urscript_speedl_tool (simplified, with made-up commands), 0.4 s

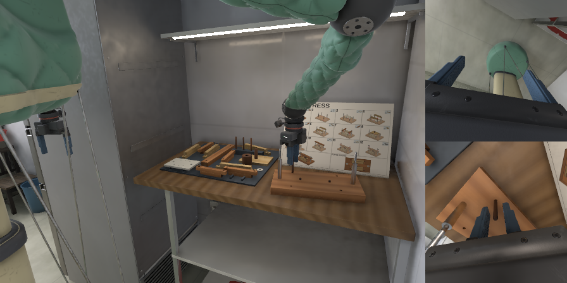R 292 385 986, 0 100 0, 74 0 67, 26. L -620 300 989, 0 100 0, 96 0 -26, 110. Base. Camera 1265, -2 28 96, 100 5 0

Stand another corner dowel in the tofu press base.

right: speedl(in_tool([0.006, 0.002, -0.122, 0.01, 0.00, 0.00]), a=5)
right: rq_move(195)
left: speedl(in_tool([0.000, 0.000, 0.000, 0.00, 0.00, 0.00]), a=5)
left: rq_move(0)
set_base([0.000, 0.000, 0.000])
